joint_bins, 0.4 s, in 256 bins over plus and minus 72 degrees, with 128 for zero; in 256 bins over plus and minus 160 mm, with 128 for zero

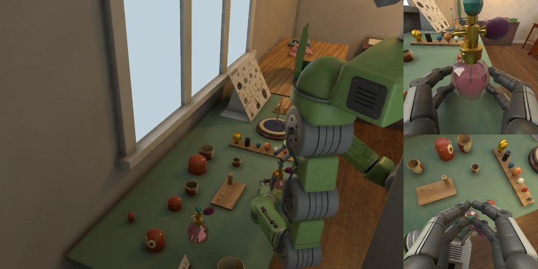R joints -13 -46 53 107 147 97 -118, 442 -129 996, 55 7 -83, 19 -98 4, 0, tips 19 -6 147, 18 10 147, -18 7 147, -18 -9 147. L joints -27 -9 -3 84 95 -36 3, 427 -125 853, 48 -82 -29, -86 -50 0, 62, tips 19 38 146, 18 -40 146, -18 -38 146, -18 37 146. Torso joints 806. Base. Camera -319 790 1766, 70 -50 -51, -57 -82 2

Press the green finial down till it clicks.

128 128 126 128 129 125 129 0 128 134 125 128 121 124 128 120 124 128 135 124 128 128 128 128 128 128 128 96 128 128 128 128 128 128 128 128 128 128 128 128 128 128 128 128
